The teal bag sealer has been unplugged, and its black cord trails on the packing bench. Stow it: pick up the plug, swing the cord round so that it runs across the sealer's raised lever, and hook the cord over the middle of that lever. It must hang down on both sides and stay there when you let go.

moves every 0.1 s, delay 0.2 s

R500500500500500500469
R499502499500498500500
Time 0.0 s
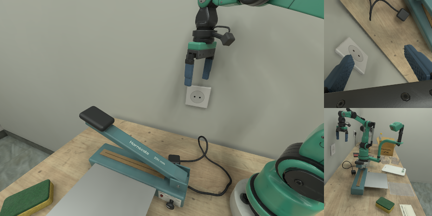C532 R527535337500600500425500433076

R498504497500496500500
R496508494500493500500
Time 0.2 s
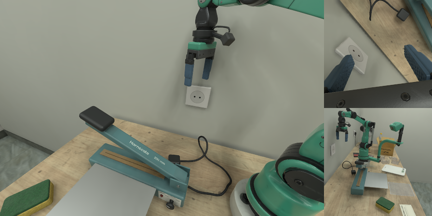C532 R527535337500600500426500433076

R494513491500489500500
R493517489500486500500
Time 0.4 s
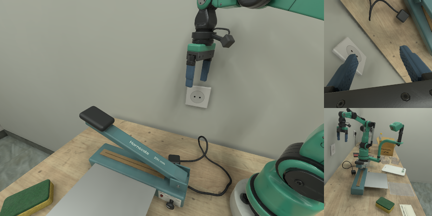C532 R527536336500600500428500430052

R492519488500485500500
R491522487500483500500
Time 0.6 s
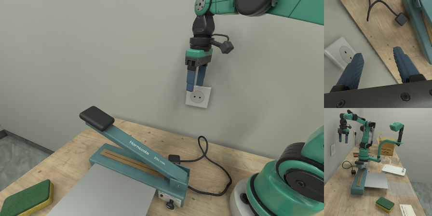C532 R525540334500600500435500424045

R490524487500483500500
R490525486500483500500
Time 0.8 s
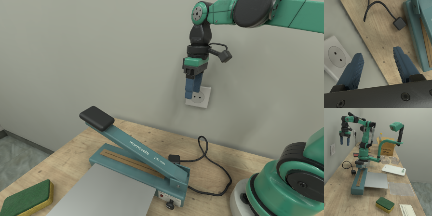C532 R523544331500600500445500417045

R490527486500483500500
R491530486500483500500
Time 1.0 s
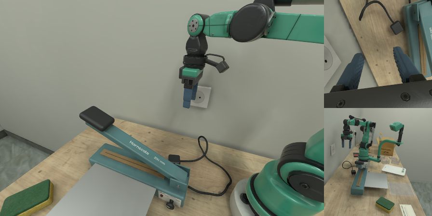C532 R521550328500600500457500410045

R490534485500483500500
R490537486500484500500
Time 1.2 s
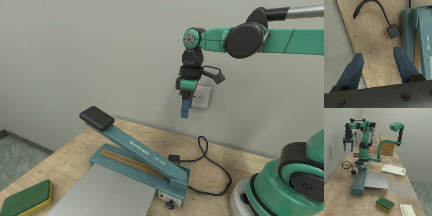C532 R519556325500600500469500405045

R490541486500485500500
R492542488500488500500
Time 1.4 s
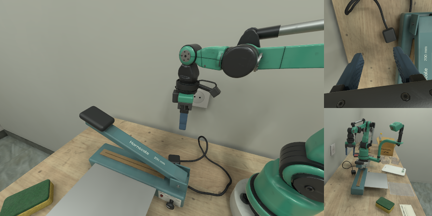C532 R517564322500600500481500402045

R494540491500492500500
R496532494499496500500
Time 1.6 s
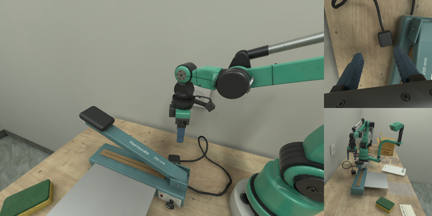C532 R515573319500600500492500400045

R498521497
R499513498500499500500
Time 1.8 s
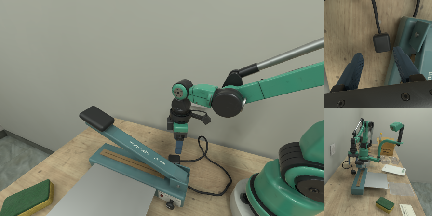C532 R514582317500600500497500400045

hold
hold
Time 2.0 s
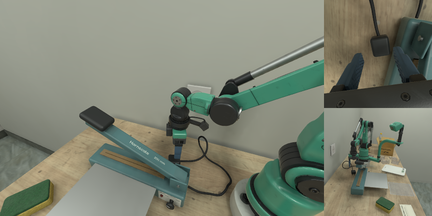C532 R513586316500600500498500400045

R500500500
R501505500500501500500
R501511499500502500500
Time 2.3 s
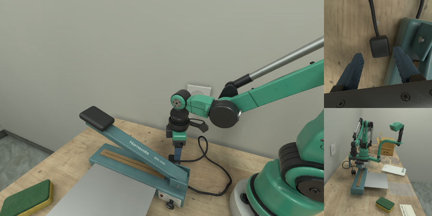C532 R513586316500600500498500400045

R501515499
R501517499500501500500
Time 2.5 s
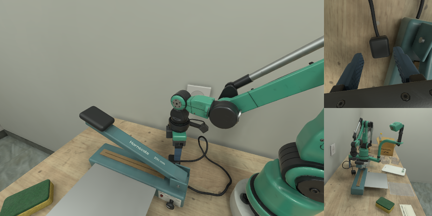C532 R513587316500600500498500400045

R501517500
R500515500
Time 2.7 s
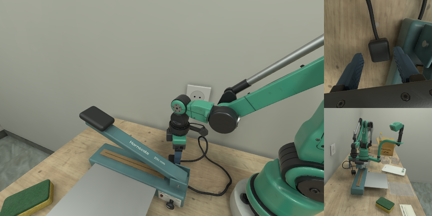C532 R514591316500600500497500400045

R500513501
R500511501
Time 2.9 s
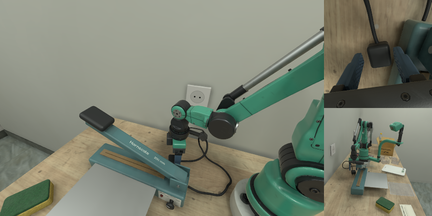C532 R514594316500600500496500400045

R500506501
hold
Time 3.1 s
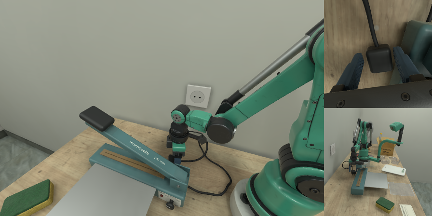C532 R514597316500600500496500400045

hold
R500500500500500500460
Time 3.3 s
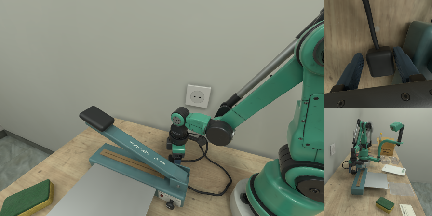C532 R514599316500600500496500400045

R500500500500500500460
R500500500500500500460
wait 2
R500500500500500500490
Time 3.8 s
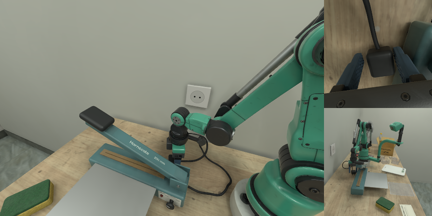C532 R514599316500600500496500400045

R500499501500500500490
R500494504500501500490
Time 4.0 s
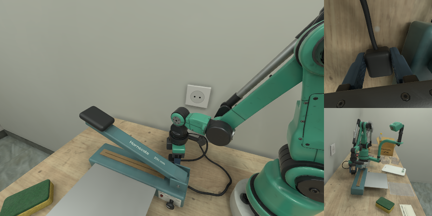C532 R514599316500600500496500400035

R498489509500502501500
R491484516499503503500
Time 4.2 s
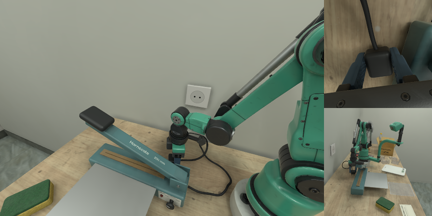C532 R514598317500600500496500400035

R483481523499504505500
R471484527499504508500
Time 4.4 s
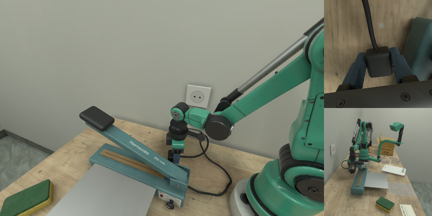C532 R513596319499600500494500400035

R461491526499503511500
R455494526500503513500
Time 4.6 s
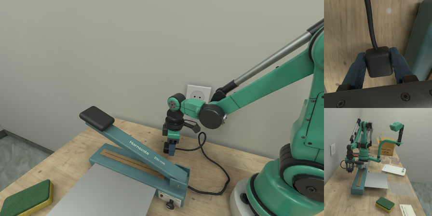C532 R508591325495600499491498400034

R454496524500504513500
R452498523500504513500
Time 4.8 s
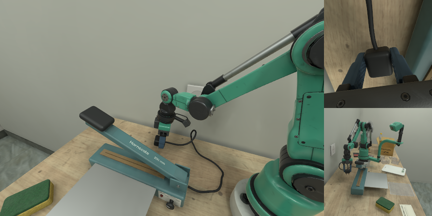C532 R499590330486599498489496401034

R452500520500503513500
R451502516500503512500
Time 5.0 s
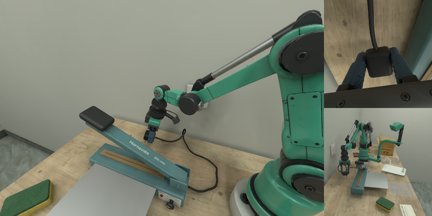C532 R489589336476597498486495401034

R451503514500504512500
R455504511500504511500
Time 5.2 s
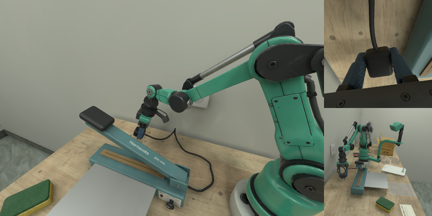C532 R478589340467595499484493401034

R458504510501503511500
R468503507501502508500
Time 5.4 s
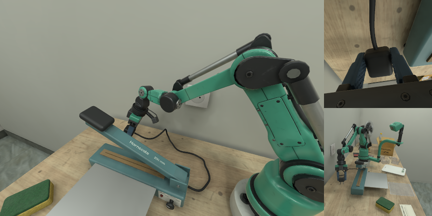C532 R468590343459591500482492402034

R475502505500502506500
R482502504500501505500
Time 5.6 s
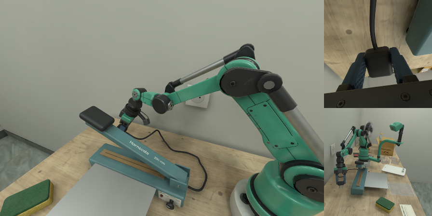C532 R459591345453588501480491402034

R486502503501501504500
R488501503501501503500
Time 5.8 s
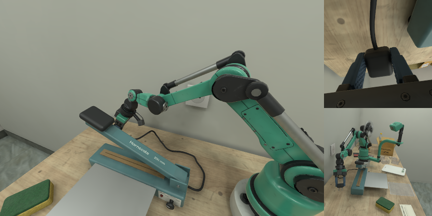C532 R454591346450586502479490403034

R490501503500501502500
R491501502500501502500
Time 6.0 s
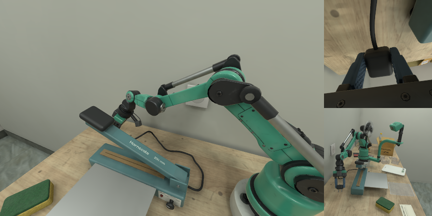C532 R451591346447585503479490403034

R492501502501500502500
R495500501501500502500
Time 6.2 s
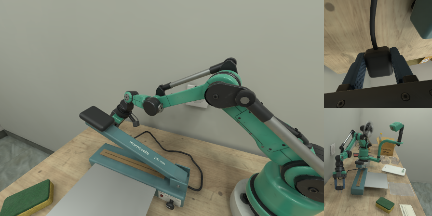C532 R449592347446584503478489403034

hold
hold
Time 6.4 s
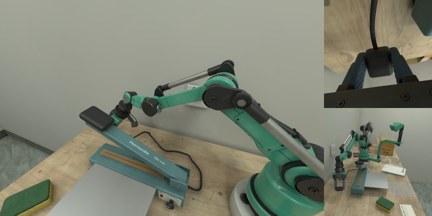C532 R448592347445583503478490403034

R500500501
R501499501
R504494500501499499500
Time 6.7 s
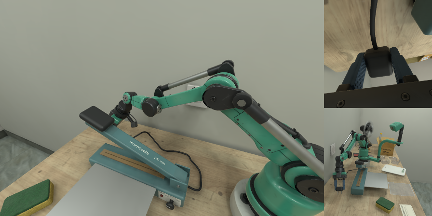C532 R447592347444583504478490403034

R509488499502498498500
R517479498503497497500
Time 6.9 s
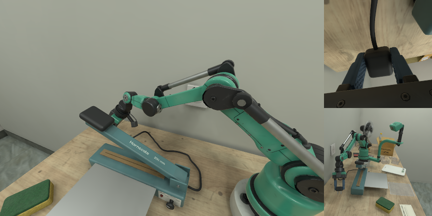C532 R448591347445583504478490403034

R524471497504496497500
R528465497505495496500
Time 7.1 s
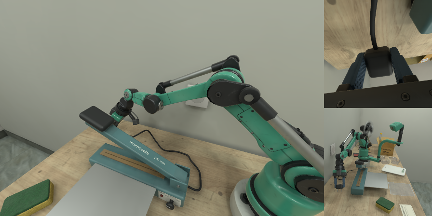C532 R451588347446584504480492402034

R531461496506494495500
R532460495506494495500
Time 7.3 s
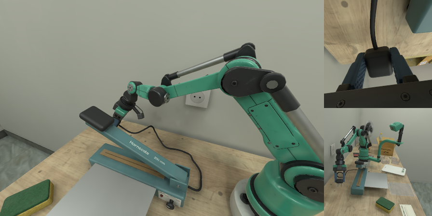C532 R456581346448585505483496402034

R532460492506494496500
R529464485505494496500
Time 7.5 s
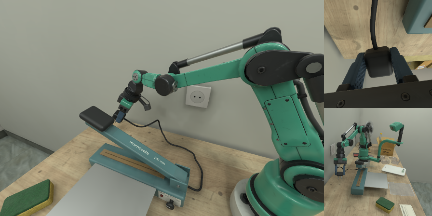C532 R463572345451587507487501401034

R527467476505494495500
R523472467504495494500
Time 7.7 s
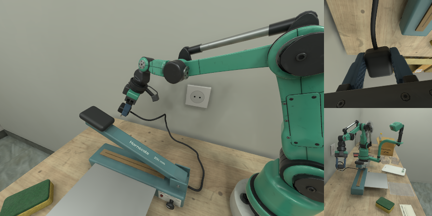C532 R470563343453588509492506400034

R519478459502496494500
R515484454500496495500
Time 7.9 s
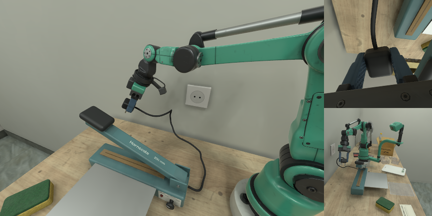C532 R476557337457590510497509401034

R510489451499497495500
R504495450500498493500
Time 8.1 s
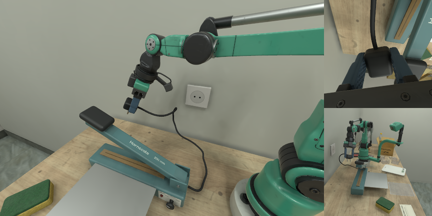C532 R480552328460591510500511401034

R498501449500498492500
R489508453500498493500
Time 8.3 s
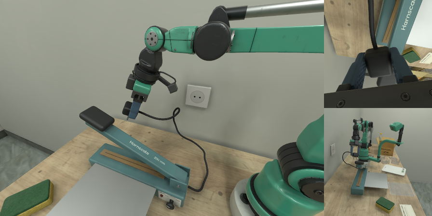C532 R482550317464593509502510401034

R481515457500499493500
R475522464501500492500
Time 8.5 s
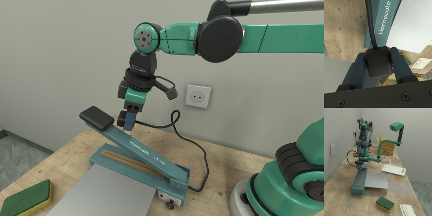C532 R481551306470595509504511401034

R470526471502502491500
R466529482503504492500
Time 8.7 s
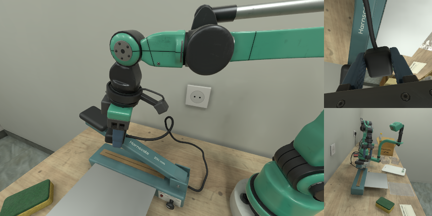C532 R477555297475596509505511401034

R465530493504505493500
R465530503504506493500
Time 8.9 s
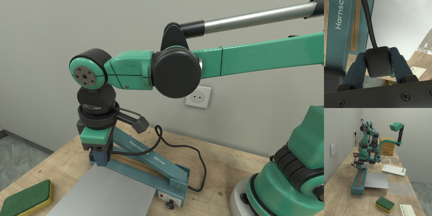C532 R470561292482598512504513401034

R467528511505507493500
R471524515505507494500
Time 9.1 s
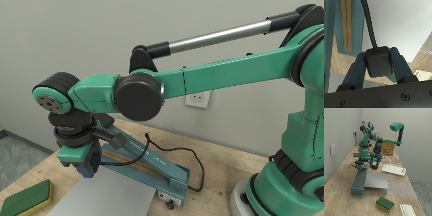C532 R462568291488598516501516401034

R475521515504506495500
R481516512503505497500
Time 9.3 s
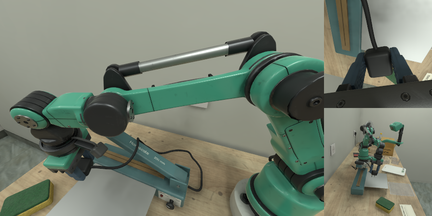C532 R455574294494598520496520402035

R487511508502503498500
R493506505501502499500
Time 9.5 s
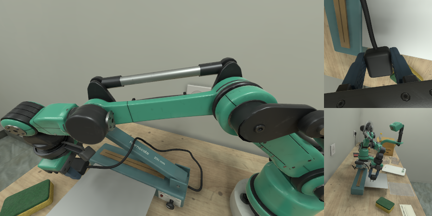C532 R450578297499597523493523403035

hold
hold
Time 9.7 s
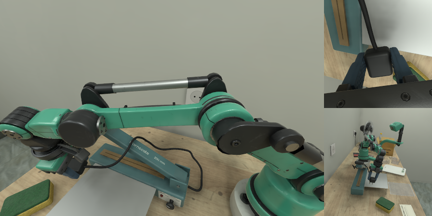C532 R447580298501597524491524403035

hold
R498503503499502500500
R496508508499504500500
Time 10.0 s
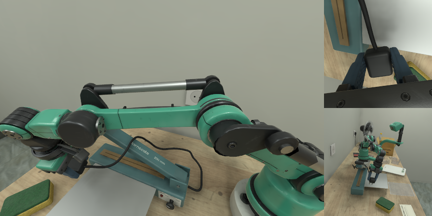C532 R447580299501597524491524403035

R497512510499505499500
R499514509498505499500
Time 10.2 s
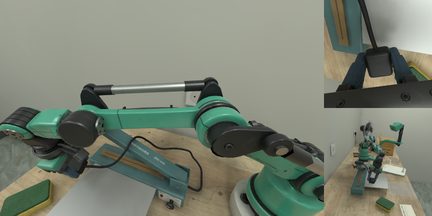C532 R447581300501597523489523403035

R500514507498505500500
R501512505499504500500
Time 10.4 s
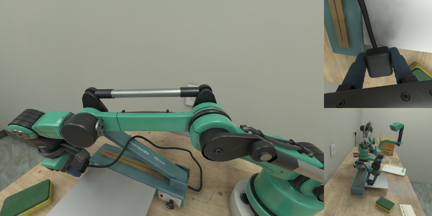C532 R446584302503597522485522404035

R501507502
hold
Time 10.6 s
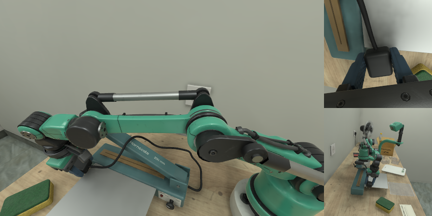C532 R446587303504598521482521404035

hold
hold
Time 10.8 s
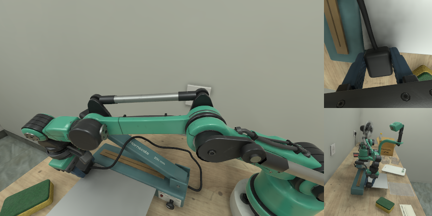C532 R447588304504598521481521404035

R500500500500500500534
hold
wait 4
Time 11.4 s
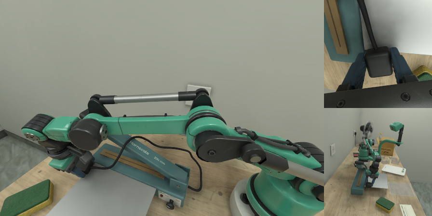C532 R447588304505598521481521404035

hold
hold
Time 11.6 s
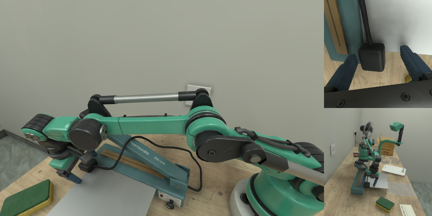C532 R447588304505598521481521404068

R499496500500500501500
R498490499500500503500
R497483496500500504505
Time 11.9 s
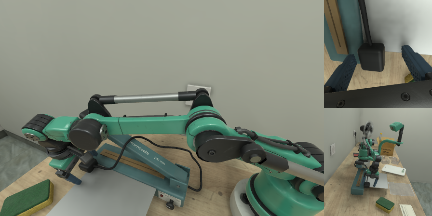C532 R447588304504598521481521404069

R497476491501500505500
R498472486501500506507
